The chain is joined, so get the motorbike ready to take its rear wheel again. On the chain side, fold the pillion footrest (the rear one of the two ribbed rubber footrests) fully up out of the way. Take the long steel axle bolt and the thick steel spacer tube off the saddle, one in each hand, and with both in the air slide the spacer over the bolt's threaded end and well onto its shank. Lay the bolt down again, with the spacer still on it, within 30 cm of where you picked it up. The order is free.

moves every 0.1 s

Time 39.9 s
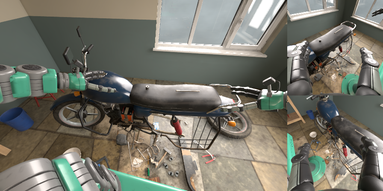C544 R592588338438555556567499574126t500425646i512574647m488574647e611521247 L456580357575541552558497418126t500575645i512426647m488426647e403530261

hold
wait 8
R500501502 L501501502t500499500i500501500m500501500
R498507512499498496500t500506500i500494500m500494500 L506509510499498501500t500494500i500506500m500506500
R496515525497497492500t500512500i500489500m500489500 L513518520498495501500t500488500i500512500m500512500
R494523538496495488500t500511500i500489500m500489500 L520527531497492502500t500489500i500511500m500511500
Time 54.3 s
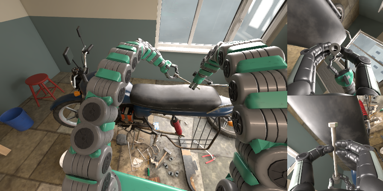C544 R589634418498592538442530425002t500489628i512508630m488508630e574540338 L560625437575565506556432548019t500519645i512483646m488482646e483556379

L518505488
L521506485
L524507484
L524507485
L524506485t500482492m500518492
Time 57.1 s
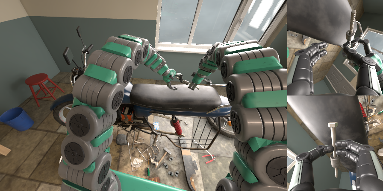C544 R588637419499594535446529421002t500489628i512508630m488508630e572542341 L558629410566574510569434531043t500530645i512471647m488471647e490541356

R485522513490489489500 L473534450515511518500t500511500i500489500m500489500
R483525514489488489500 L472534450515511519500
R484528515490489490500 L473535449514511519500
R490529514493492493500 L473534449515511518500
R496530511496496496500 L473534450514511518500
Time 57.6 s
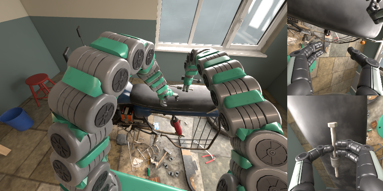C544 R581650426511598518466521408002t500489629i512508630m488508630e567559355 L544647385546586522588452501064t500541645i512460647m488460647e492537336

R501524508 L477529456512509516500
R502518505501499500500 L482522466510507513500
R501508503 L490513480506504508500
hold
L499501500
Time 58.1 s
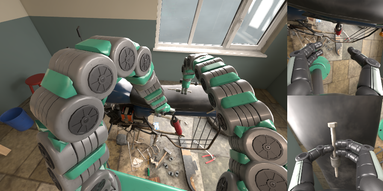C544 R581658428513598517468521407002t500489629i512508630m488508630e568565358 L536657371534589531594468486064t500541645i512460647m488460647e491539329

Rt500515489i500490495m500487491
L500500500
R500501500
R500502500
R500504500
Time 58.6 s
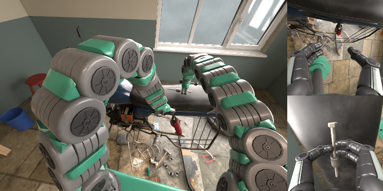C544 R581659428513598518468521407002t500489629i512508630m488508630e568565358 L536657371534589531594469486064t500541645i512460647m488460647e492539328

R500505500
R500505500
R500505499
R500505499
R500506499
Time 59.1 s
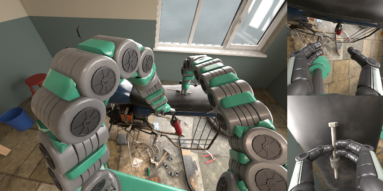C544 R581661428513598518468521408002t500489628i512508630m488508630e568567358 L536657371534589531594469486064t500541645i512460647m488460647e492539328

R500507499
R500499500
hold
hold
hold
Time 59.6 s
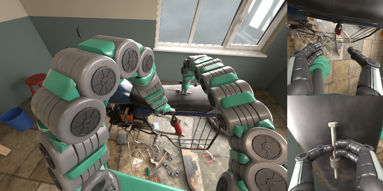C544 R581661429512598518468521407002t500489628i512508630m488508630e568567358 L536657371534589531594469486064t500541645i512460647m488460647e492539328

hold
hold
R500500499t500511492i500492496m500490494
Rt500504498i500497499m500496498
Rt500499500i500501500m500501500
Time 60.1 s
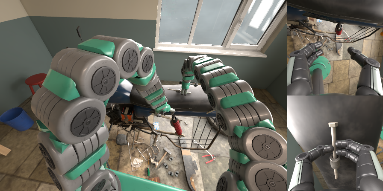C544 R581661428512598518468521408003t500489629i512508630m488508630e568567358 L536657371534589531594469486064t500541645i512460647m488460647e492539328

Rt500499500
R500501500t500498500i500502500m500502500
Rt500498500i500502500m500503500
Rt500494500i500507500m500507500
Rt500491500i500508500m500508500
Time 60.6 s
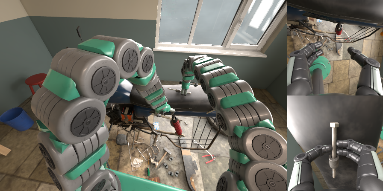C544 R581661428512598518468521407011t500485629i512512631m488512630e568567358 L536657371534589531594469486064t500541645i512460647m488460647e492539328

Rt500494500i500507500
Rt500498500
Rt500501501m500502501
hold
hold
hold
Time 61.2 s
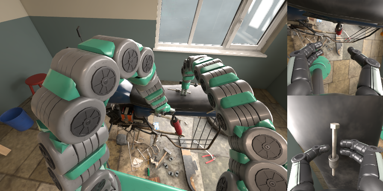C544 R581661428512598518468521407022t500480630i512519631m488519631e568567358 L536657371534589531594469486064t500541645i512460647m488460647e492539328

R499493499 L498515499501501501500
R498486497 L496533498502501502500
R497479496 L493550495503502504500e486544539
R497475495 L492560494504503505500e488557541
R499473492 L492565493505503505500e489566540
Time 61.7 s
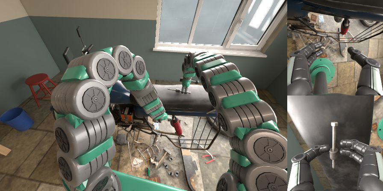C544 R580652426513597518469522408022t500480630i512519631m488519631e566561356 L533678370530589534595475481064t500541645i512460647m488460647e486554342

R501476488 L492567494505503504500e491572536
R505482482 L492565495505503504500e495573530
R508487478 L491565495505502505500e499573524
R510493475 L491565493505502505500e504573518
R510496474 L491566493505503505500e507572513
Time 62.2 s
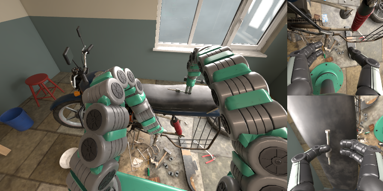C544 R584645416512597519468522408022t500480630i512519631m488519631e563550348 L529711368526588539595484475064t500541645i512460647m488460647e484591357

R511495474 L492565493505503505500
R512495475e505480487 L492565493504503505500
R511496473e510479486 L491565494505502505500
R509496473e510482485 L491566494505503505500
R511495474e510485483 L491566493505503505500
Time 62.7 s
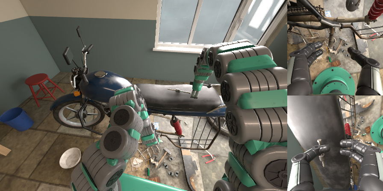C544 R589642402512597519468522408022t500480630i512519631m488519631e566541339 L525745365521587545595494469064t500541645i512460647m488460647e490626359

R510497475e511487484 L491563493504503505500
R508498479e509490487 L492552495504502504500e532544483
R506496486e507493490 L495537495503502503500e535531486
R504498492e504496495 L497520496e526517491
L500507497
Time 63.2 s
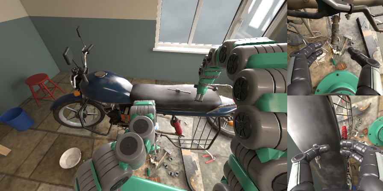C544 R593641394512598518468521408022t500480630i512519631m488519631e570536332 L522764364518585549594500466064t500541645i512460647m488460647e504646353

hold
hold
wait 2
L499501499
hold
L500501499
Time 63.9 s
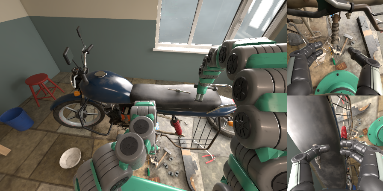C544 R593641394512598518468521407022t500480630i512519631m488519631e570536332 L522765364518586548594500466064t500541645i512460647m488460647e505646353

hold
hold
hold
L500506502499500501500
L501512504
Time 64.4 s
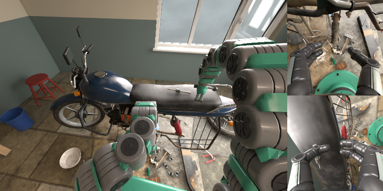C544 R593641394512598518468521407022t500480630i512519631m488519631e570536332 L522766364517586547594500466064t500541645i512460647m488460647e505646352

L502517506498500501500
L503519508498500501500
L504521507497500501500
L504522508497500501500
L503522508497500502500
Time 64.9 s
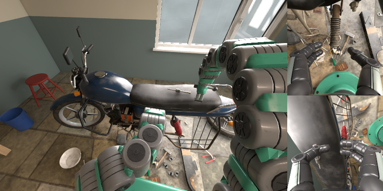C544 R593641394512598518468521407022t500480630i512519631m488519631e570536332 L523777367516589543594500466064t500541645i512460647m488460647e514652350

L502522507497499502500
L504521507498499501500
L505522504
L508521504
L512518502
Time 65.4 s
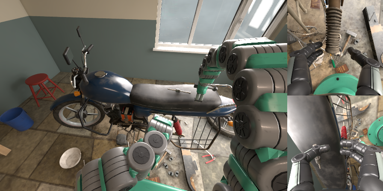C544 R593641394512598518468521407022t500480630i512519631m488519631e570536332 L526789371515590541594500466064t500541645i512460647m488460647e524662346

L515510496
L516500493
L512489493499500500500
L504481495
L501476496499501501500i500505500
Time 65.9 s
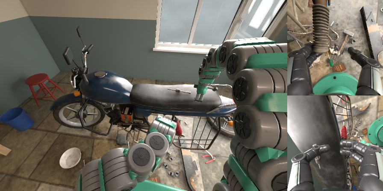C544 R593641394512598518468521407022t500480630i512519631m488519631e570536333 L531785368514590540594500467067t500541645i512455647m488460647e529661343

L501475498499501501500
L502475501498500501500i500507500
L502475505i500509499e485472509
L504475507499501501500i500510499e485473509
L504476508499501501500i500511499e486474510
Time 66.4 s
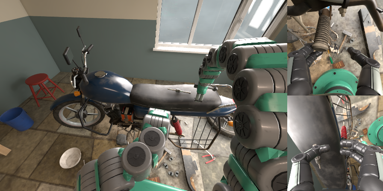C544 R593641394512598518468521407022t500480630i512519631m488519631e570536332 L531773369513592538594500466066t500541645i512456646m488460647e522647348

L505477510498501501500i500511499e488475511
L506478511i500511499
L505482510499501501500i500512499
L504487508i500512499
Li500512499
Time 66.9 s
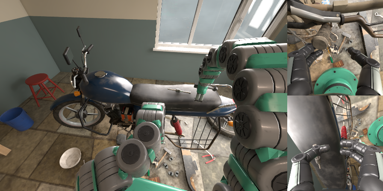C544 R593641394512598518468521407022t500480630i512519631m488519631e570536332 L533765373513592536594500466066t500541645i512457646m488460647e518638353

Li500513499
Li500513499
L501498500500500500500i500514499
L502498500
L503497501500501500500i500514499
L504495502
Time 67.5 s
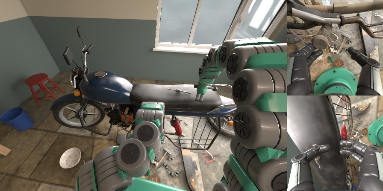C544 R593641394512598518468521407022t500480630i512519631m488519631e570536332 L533764374513593535594500467065t500541645i512458647m488460647e517637353

L504494503i500515499
L504494503
L503495504i500514498
L503496504
L502496505500501501500
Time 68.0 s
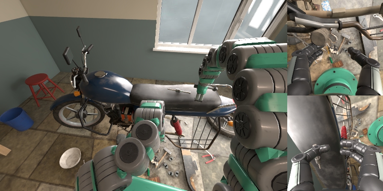C544 R593641394512598518468521407022t500480630i512519631m488519631e570536332 L535762375513593536594500466061t500541645i512467646m488460647e517634354

L502496505i500505499
L502496505i500503500
R500500499 L503496506500501500500i500501500
R500500500 L500500500i500499500
Li500499500
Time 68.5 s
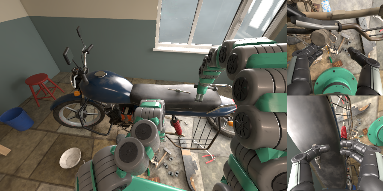C544 R593641394512598518468521407022t500480630i512519631m488519631e570536332 L535761376513593534594499467061t500541645i512467646m488460647e517634355

L500500500501501501500i500498500
Li500497500
Li500496501
Li500495501
Li500494501
Li500494500e504499505
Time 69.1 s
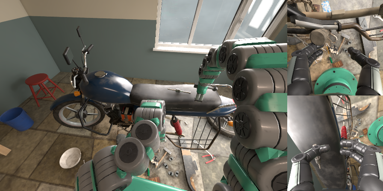C544 R593641394512598518468521407022t500480630i512519631m488519631e570536332 L535761376513593535594500466062t500541645i512464647m488460647e518634355

Li500494500
Li500494500e507499506
Li500494500
Le508499504
Li500496500
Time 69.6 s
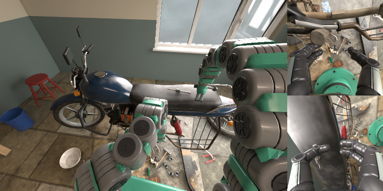C544 R593641394512598518468521407022t500480630i512519631m488519631e570536333 L535761376513593535594500466065t500541645i512459647m488460647e522633357

L499500501500501500500e509499502
Li500500499e509499501
Li500502500
Li500503500e508499499
Li500503500
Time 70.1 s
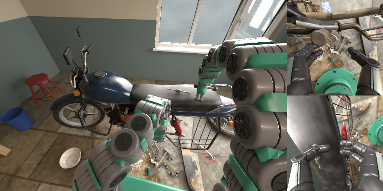C544 R592641394512598518468521407022t500480630i512519631m488519631e570536333 L535761376513593535594500466066t500541645i512457647m488460647e526633357

L500500500i500504500e510500497
Le509499496
Li500504500
Li500504500e507500495
Li500505500e509500493
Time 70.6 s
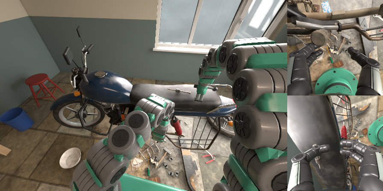C544 R593641394512598518468521407022t500480630i512519631m488519631e570536333 L535761376513593535594500466065t500541645i512458647m488460647e528633356

Le512500491
Le512500489
Li500505500
Le505500492
L500499499
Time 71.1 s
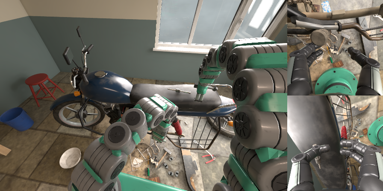C544 R593641394512598518468521407022t500480630i512519631m488519631e570536333 L535761376513593535594500466064t500541645i512460647m488460647e532633352

L497494491502500499500e507498483
L493488479505500498500e511496473
L488481466508500498500i500501500
L485476457510500497500i500498500e520498447
L483473453512500497500i500497500e522502437
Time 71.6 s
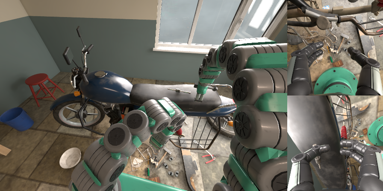C544 R592641394512598518468521407022t500480630i512519631m488519631e570536333 L531753364516588544594500466063t500541645i512463647m488460647e538631336

L483472454513500496500e519506437
L486476461511500497500e514508448
L489483470508500498500e517512441
L494491482505499499500e517512444
Le510508465
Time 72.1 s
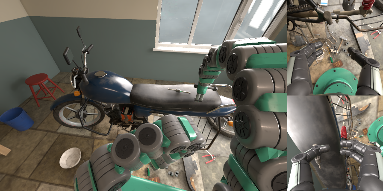C544 R593641394512598518468521407022t500480630i512519631m488519631e570536333 L524743347521580557594500465064t500541645i512461647m488460647e546636307

L499499498
hold
hold
hold
hold
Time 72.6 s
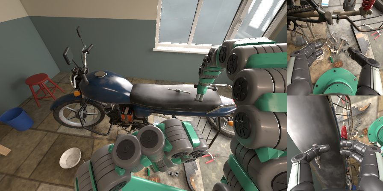C544 R593641394512598518468521407022t500480630i512519631m488519631e570536332 L524742347520579558594500466064t500541645i512461647m488460647e547636304

hold
hold
hold
hold
